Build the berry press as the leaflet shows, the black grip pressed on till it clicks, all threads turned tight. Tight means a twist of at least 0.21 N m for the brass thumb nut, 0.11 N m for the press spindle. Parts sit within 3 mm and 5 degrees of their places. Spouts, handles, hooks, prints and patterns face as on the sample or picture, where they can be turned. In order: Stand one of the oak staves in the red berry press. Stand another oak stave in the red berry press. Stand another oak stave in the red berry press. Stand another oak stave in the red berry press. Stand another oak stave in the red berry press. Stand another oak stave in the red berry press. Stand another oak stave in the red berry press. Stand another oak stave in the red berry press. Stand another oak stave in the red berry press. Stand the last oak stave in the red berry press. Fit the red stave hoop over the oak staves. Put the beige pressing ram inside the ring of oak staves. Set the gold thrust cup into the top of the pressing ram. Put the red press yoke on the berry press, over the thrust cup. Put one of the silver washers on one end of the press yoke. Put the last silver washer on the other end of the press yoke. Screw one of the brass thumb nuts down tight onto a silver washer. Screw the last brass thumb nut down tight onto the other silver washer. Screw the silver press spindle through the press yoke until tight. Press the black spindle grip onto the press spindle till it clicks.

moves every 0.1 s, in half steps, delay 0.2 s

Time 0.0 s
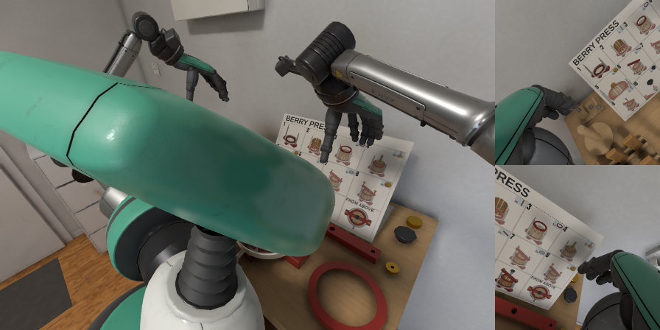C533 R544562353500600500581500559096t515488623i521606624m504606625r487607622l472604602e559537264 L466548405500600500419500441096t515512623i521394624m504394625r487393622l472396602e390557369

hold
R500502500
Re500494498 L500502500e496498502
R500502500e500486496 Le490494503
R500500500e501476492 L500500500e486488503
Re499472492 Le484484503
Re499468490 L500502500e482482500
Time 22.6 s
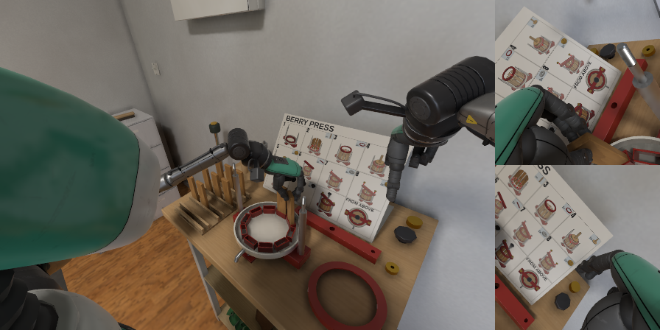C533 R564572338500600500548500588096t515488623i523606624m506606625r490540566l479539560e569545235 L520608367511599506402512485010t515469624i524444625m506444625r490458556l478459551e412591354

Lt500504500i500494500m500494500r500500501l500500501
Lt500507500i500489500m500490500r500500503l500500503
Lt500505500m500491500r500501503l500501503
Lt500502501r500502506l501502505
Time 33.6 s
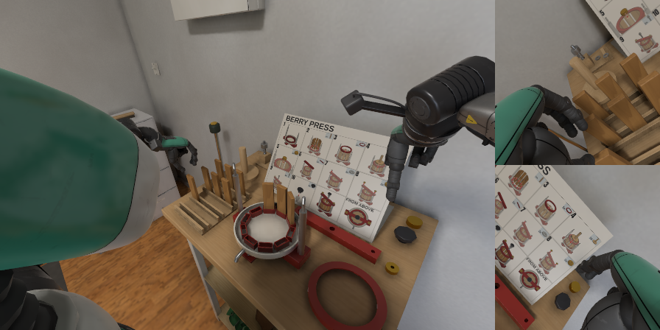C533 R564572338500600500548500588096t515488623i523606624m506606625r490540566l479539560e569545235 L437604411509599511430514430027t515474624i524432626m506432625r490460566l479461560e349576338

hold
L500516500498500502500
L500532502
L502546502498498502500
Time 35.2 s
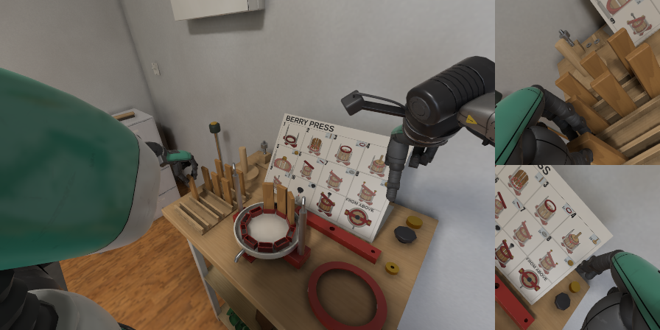C533 R564572338500600500548500588096t515488623i523606624m506606625r490540566l479539560e569545235 L437616411508599509430512430010t515468625i524444626m506443626r490460566l479461560e349578338

L516458483500508500500t506457477i496520490m499517489r500500497e503488506
L531462465500514500500t507455473i495523488m498520487r500500497l501500497
L551464444500522500500t507457474i496524488m500520488r500500497
L567464430500530500500i497525487r500500497l501499497
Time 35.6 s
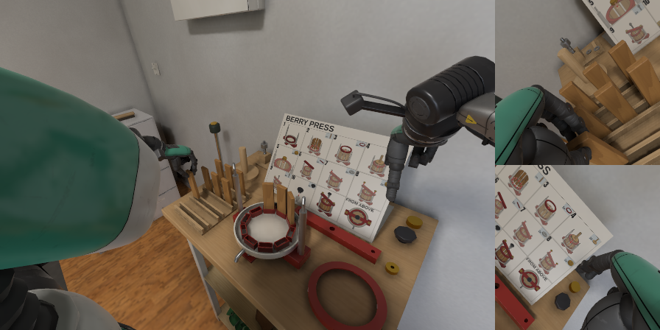C533 R564572338500600500548500588096t515488623i523606624m506606625r490540566l479539560e569545235 L440609408508599509426512433005t515464623i521444625m504444624r490460563l479461558e350577339

L575462420500536500500r500500497
L576462418500538500500i494524488r500500497l500500498
L572464418498540498500r500499497l500500498
L567466420498540498500
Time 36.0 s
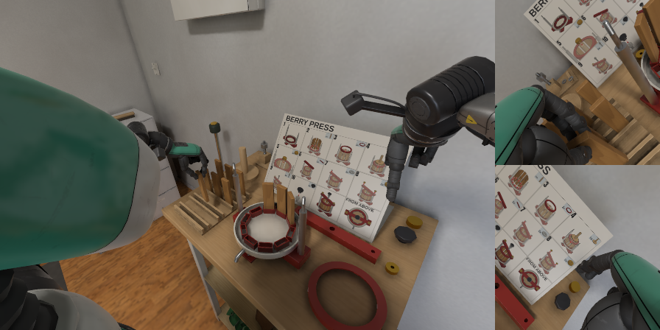C533 R564572338500600500548500588096t515488623i523606624m506606625r490540566l479539560e569545235 L456601390510599507411512455005t516464623i525444625m506444624r490460559l479461554e355579343

L563466421500540498500
L563468421500540500500r499499498l500499498
L563472421500542500500
L567476424500542500500e562508530
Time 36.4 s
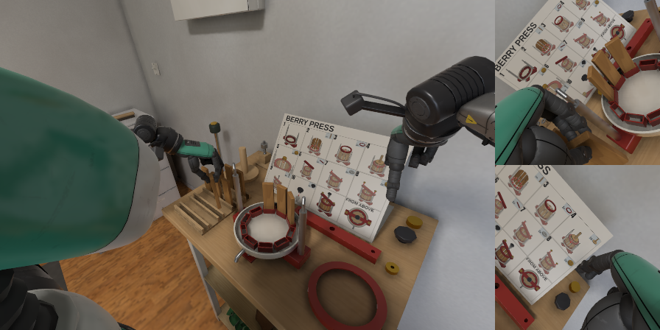C533 R564572338500600500548500588096t515488623i523606624m506606625r490540566l479539560e569545235 L469594374512599504402512482005t516464623i525445625m506444624r490459557l479460552e364582348

L575484430500540498500t505458474r500498499l500499499e572508531
L584492439500540498500
L596504454498540498500
L605512467498540498500
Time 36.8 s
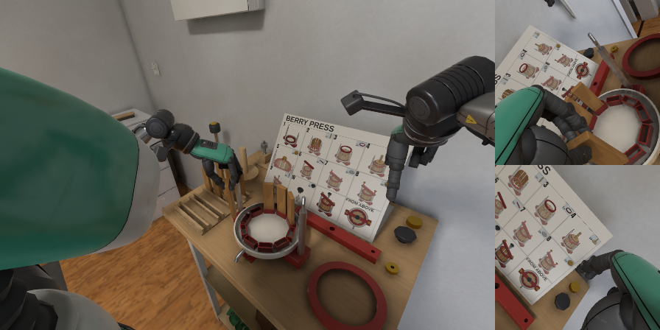C533 R564572338500600500548500588096t515488623i523606624m506606625r490540566l479539560e569545235 L485591360513599501401513511005t515464623i525445625m506444624r490457556l478458551e378584354

L610522478500538498500
L610526486500536498500
L599528493500530498500
L583528495500524498500
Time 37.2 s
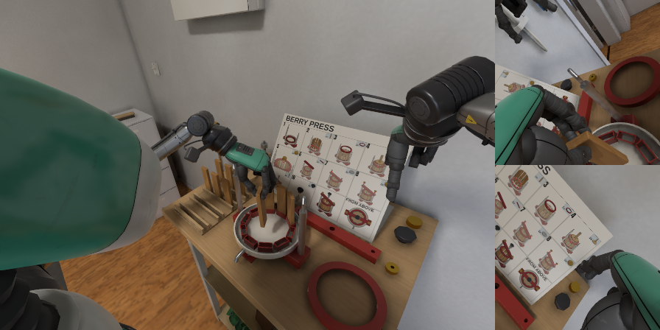C533 R564572338500600500548500588096t515488623i523606624m506606625r490540566l479539560e569545235 L507596356513599497408513537005t515464623i525445625m506444624r490457556l478458551e402586357

L558524499502516498500
L536518501502508498500
L516510503500502498500
hold
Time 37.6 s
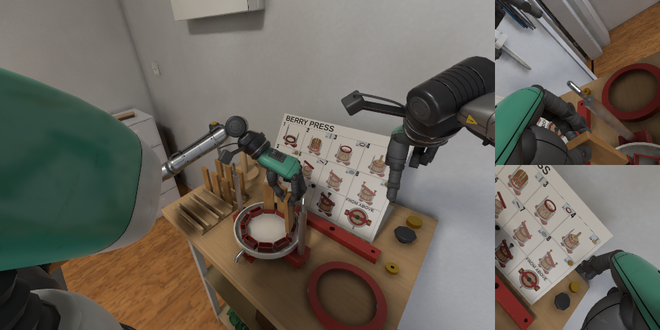C533 R565573338500600500548500588096t515488623i523606624m506606625r490540566l479539560e569545235 L518600355512599496412513546005t515464623i525445625m506444624r490457556l478458551e416586355

Li494524487
hold
hold
hold
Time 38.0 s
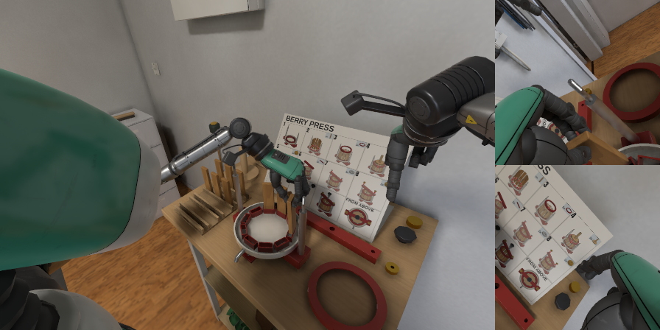C533 R564572338500600500548500588096t515488623i523606624m506606625r490540566l479539560e569545235 L518601356513599496412514546005t515464623i523444625m505444624r490457556l478458551e416587355

L500502500502500502500
L500504500501500508500
L500508498501502508500
L500510498
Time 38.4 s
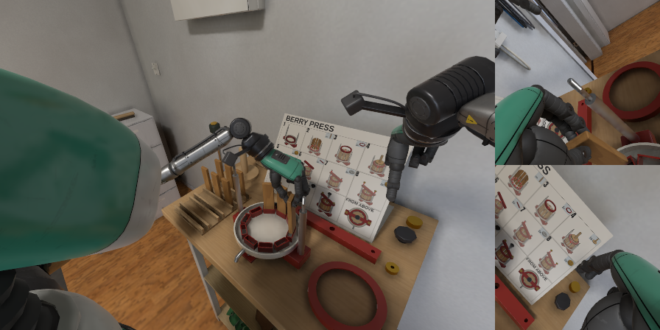C533 R564572338500600500548500588096t515488623i523606624m506606625r490540566l479539560e569545235 L518601356511599496412511546005t515464623i523444625m505444624r490457556l478458551e417586355

L500512500500500502500
L500510500
L500510500
L500510500
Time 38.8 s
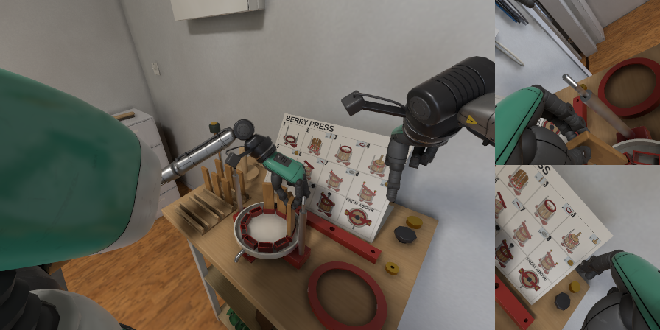C533 R564572338500600500548500588096t515488623i523606624m506606625r490540566l479539560e569545235 L518604356508600496412509546005t515464623i523444625m505444624r490457556l478458551e417586355

L498512500
L498512500
L500512500t502477491i498513495m500511495
L500510500t499500500i500501500m500501500
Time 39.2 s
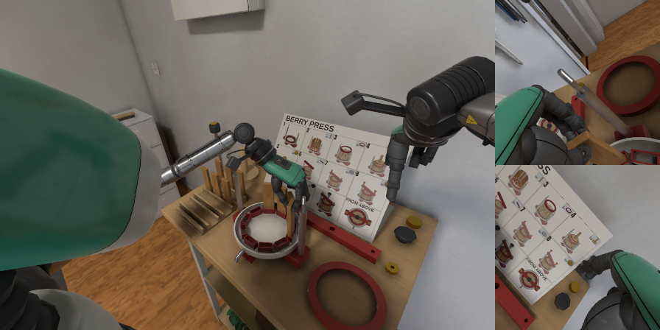C533 R564572338500600500548500588096t515488623i523606624m506606625r490540566l479539560e569545235 L518606356508600496412509546005t515464623i523444625m505444624r490457556l478458551e417588355

L500508500t500501500i500499500m500499500
Lt500501500i500498500m500498500
Lt500500499i500498499m500498499
Lt500501499i500497499m500498499
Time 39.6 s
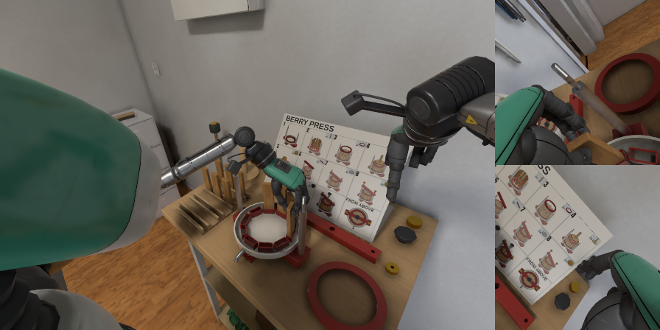C533 R564572338500600500548500588096t515488623i523606624m506606625r490540566l479539560e569545235 L518608356508600496412509546010t515467624i523442626m506442625r490457556l478458551e417588354

Lt500507500i500491500m500492500r500502504l500501503
Lt500507501m500491501r500501504
Lm500494501r500502507l501502506
Ll500501503
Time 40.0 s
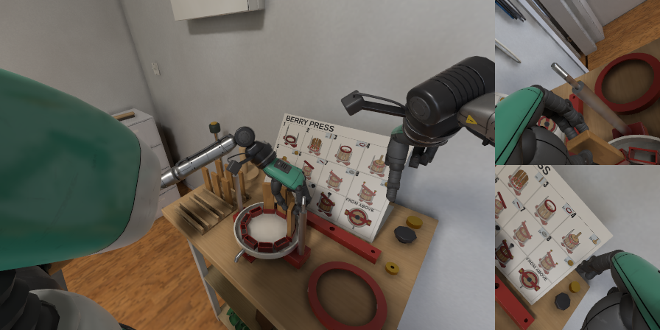C533 R564572338500600500548500588096t515488623i523606624m506606625r490540566l479539560e569545235 L518608356508600496412509546025t515473624i523434625m506433625r490458559l478460554e417588354

Lm501499500r500500503l500500503
L500496498r500500502l500500502
L500482498r500500502
L498466502i501499500l501500502
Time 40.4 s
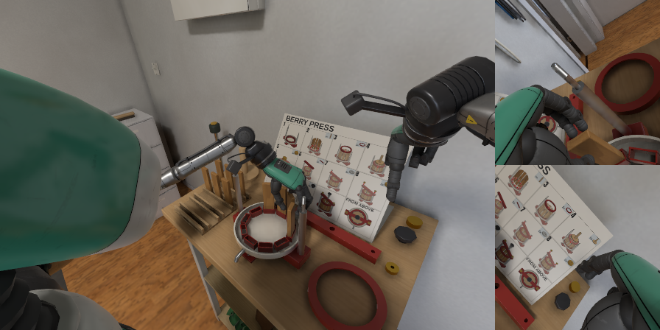C533 R564572338500600500548500588096t515488623i523606624m506606625r490540566l479539560e569545235 L518608356508600496412509546027t515475624i523433625m506432625r490459564l478460557e417588354

L488460517500492498500r500500502e489478509
L479464536500482498500
L467468555500472498500l500501501
L462474565500466498500
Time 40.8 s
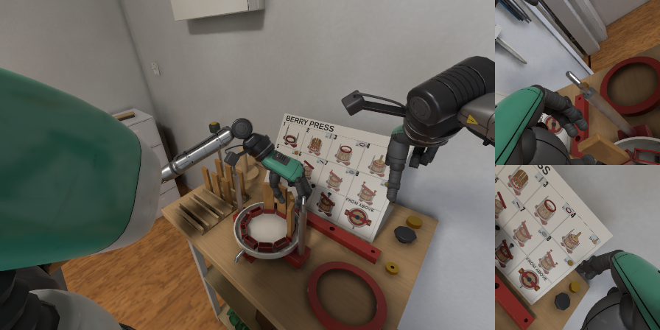C533 R565572338500600500548500588096t515488623i523606624m506606625r490540566l479539560e569545235 L516601359509600497409510541028t515475624i524432625m507432625r490459566l479460559e415585356

L461478571500462498500
L462482567500462498500
L464486565502462500500
L464488563502462500500
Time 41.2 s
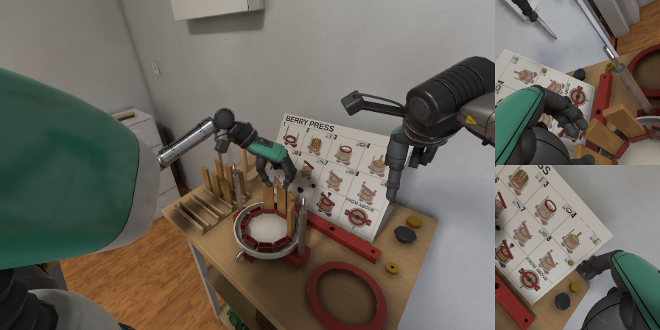C533 R564573338500600500548500588096t515488623i523606624m506606625r490540566l479539560e569545235 L509596373512599500402511517028t515475624i524432625m507432625r490459566l478461560e406583358

L466490561502462498500
L466492561500462498500
L465496559500462498500
L463498557500462498500e464492501
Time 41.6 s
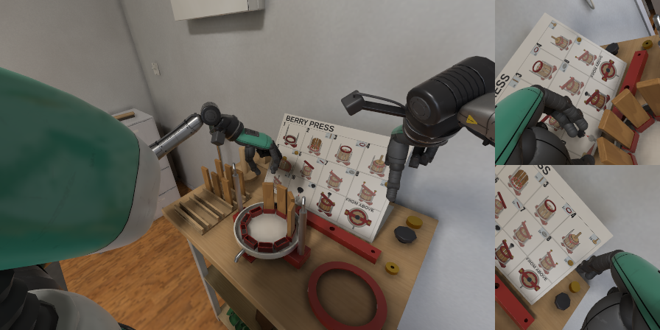C533 R564572338500600500548500588096t515488623i523606624m506606625r490540566l479539560e569545235 L501594388512599504402512487028t515475624i524432625m507432625r490459566l478461560e399582358

L455504548502462498500
L446508541502462498500
L435512530502462498500
L430514522500462498500
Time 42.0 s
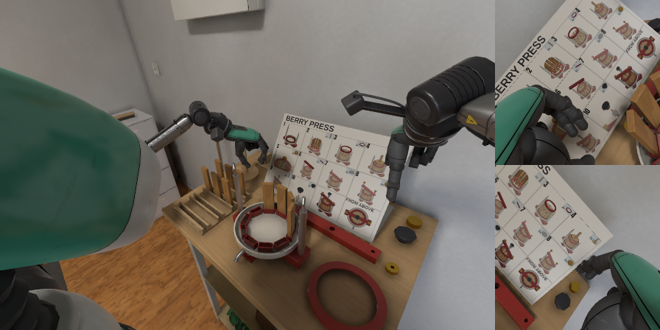C533 R565573338500600500548500588096t515488623i523606624m506606625r490540566l479539560e569545235 L493595396512599507407514465028t515475624i524432625m507432625r490459566l478461560e391582358

L426518515500464498500
L425520513502464498500
L431524510502468500500
L443528507500472500500
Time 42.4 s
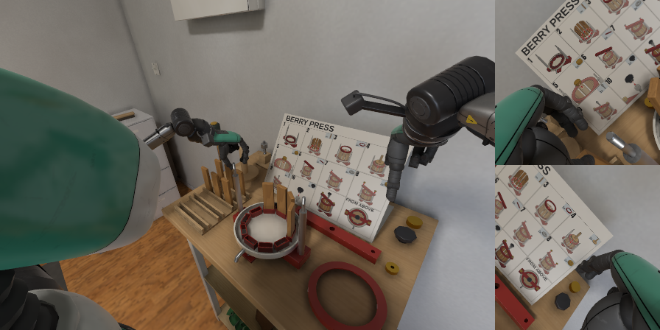C533 R564572338500600500548500588096t515488623i523606624m506606625r490540566l479539560e569545235 L478598401512599511420516442028t515475624i524432625m507432625r490459566l478461560e377583354

L463530505500480500500
L482526502500488500500
L494516499
hold
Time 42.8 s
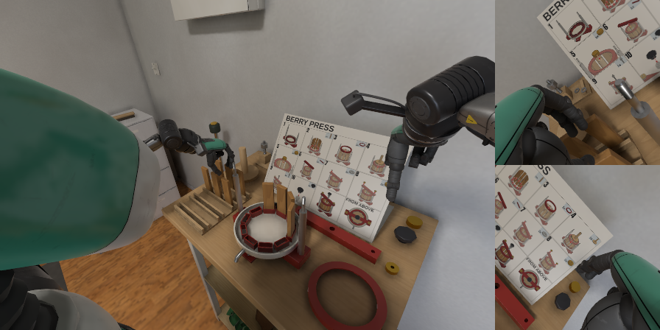C533 R564572338500600500548500588096t515488623i523606624m506606625r490540566l479539560e569545235 L470604402511599513430517431028t515475624i524432625m507432625r490459566l478461560e370584351

hold
hold
L498514500500502500500
L498530500
L498542500500502500500
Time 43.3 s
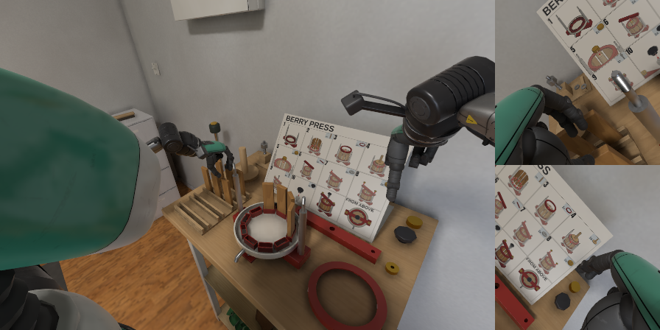C533 R564572338500600500548500588096t515488623i523606624m506606625r490540566l479539560e569545235 L470606402511599513430517431028t515475624i524432625m507432625r490459566l478461560e370585351

L500544500t500497500i500503500m500503500e491506493
L500536500500502498500t500495500i500505500m500505500
L500526498t500495500i500505500
Lt500495500i500505500m500505500
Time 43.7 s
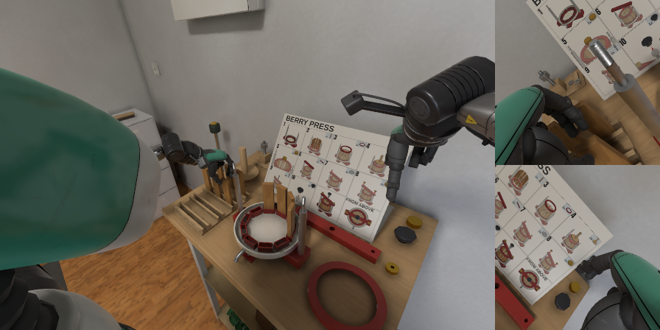C533 R564572338500600500548500588096t515488623i523606624m506606625r490540566l479539560e569545235 L469615402511599513429517432021t515471624i524435625m507436625r490459566l478461560e368586349

Lt500496500i500505500m500505500
Lt500496500i500505500m500505500
Lt500496500i500506500m500505500
L500500500t500498500i500506500m500505500
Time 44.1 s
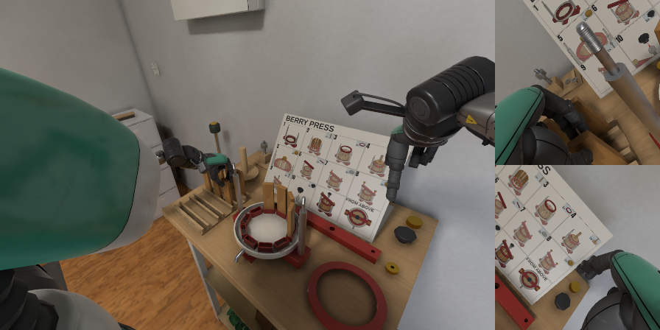C533 R564572338500600500548500588096t515488623i523606624m506606625r490540566l479539560e569545235 L470616401512598513429517432011t515467624i524441626m507441625r490459566l478461560e368587349

Lt501491497i499504498m499504498r500500499l500500499
L500496500t503472488i497512494m499511493r500500497l501499498
L500478500t506457476i495519490m498518488l501500497
L500454498500504500500t507455472i495523488m498521487r500500497l501499497
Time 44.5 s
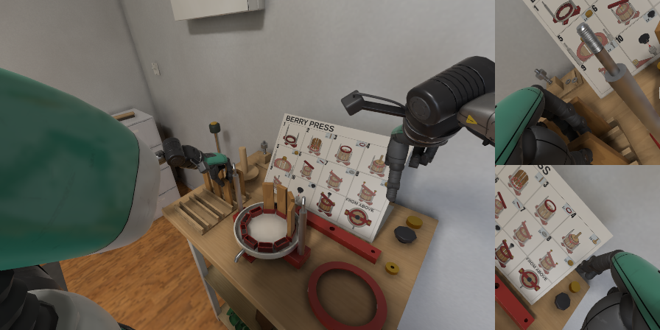C533 R564572338500600500548500588096t515488623i523606624m506606625r490540566l479539560e569545235 L470616401512599513429517432007t515465624i524443625m506443625r490459565l479461559e368587349

L499432490502518500500t507456473m497522487r500500497
L498424480502532500500i495524488r500500497l501500498
L497424470500538500500r500500497l500500498
L495432461500540500500r500500497l500500498
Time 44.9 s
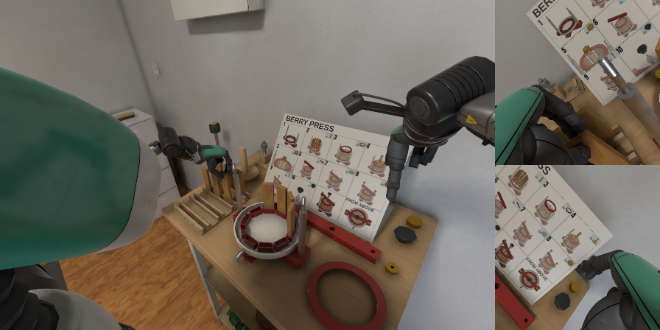C533 R564572338500600500548500588096t515488623i523606624m506606625r490540566l479539560e569545235 L469604400513598512422518440005t515463623i523443625m507443625r490459561l479460556e367583350

L498440456500542500500
L500446454500542500500r500499497l500499498
L502452452498542500500
L505456450498540500500
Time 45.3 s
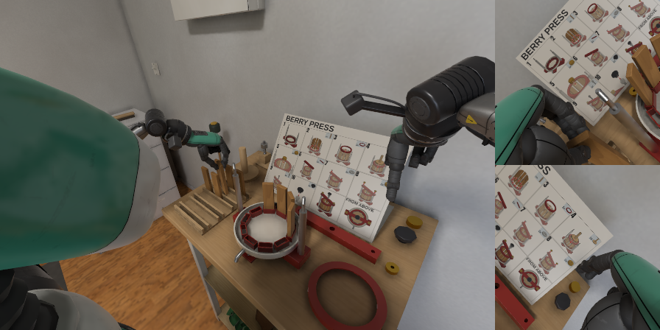C533 R564572338500600500548500588096t515488623i523606624m506606625r490540566l479539560e569545235 L469592391515598508408517465005t515464623i523443625m507443625r490459558l479460553e366580350

L509464449498540500500r499499499l500499499
L513470447500542500500
L519478445500542500500
L525486446500540500500r500499499l500500499
